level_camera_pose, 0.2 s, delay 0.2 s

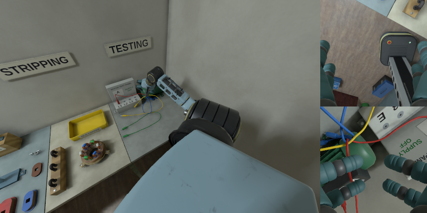R -111 490 584, -40 80 44, -90 -42 -6, 22, tips 19 -19 109, 19 19 109, -19 19 109, -19 -19 109. L -521 371 -106, 0 100 0, 55 0 84, 112, tips 19 66 131, 19 -66 131, -19 -66 131, -19 66 131. Base. Head -57 49. Camera 662, 0 76 65, 100 0 0
R472622396460580544410458494022t500500500i500500500m500500500r500500500 L370593224500600500555500584112t500500500i500500500m500500500r500500500 B500500500 E500500

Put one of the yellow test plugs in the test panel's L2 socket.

R465627388470588537407481468023t500499500i500501501m500501500
